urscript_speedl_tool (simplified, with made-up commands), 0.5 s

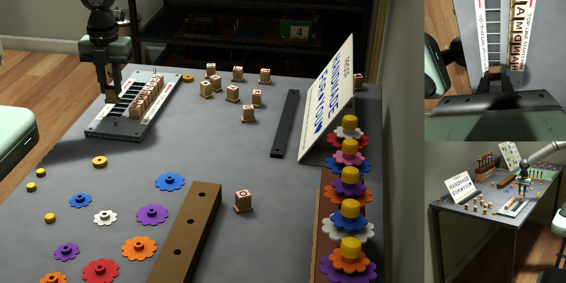R -250 577 1156, 0 100 0, 98 0 -18, 23. Base. Camera 668, -1 53 85, 100 3 0

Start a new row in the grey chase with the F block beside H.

speedl(in_tool([0.001, -0.005, 0.013, 0.00, 0.00, 0.10]), a=5)
rq_move(255)
set_base([0.000, 0.000, 0.000])
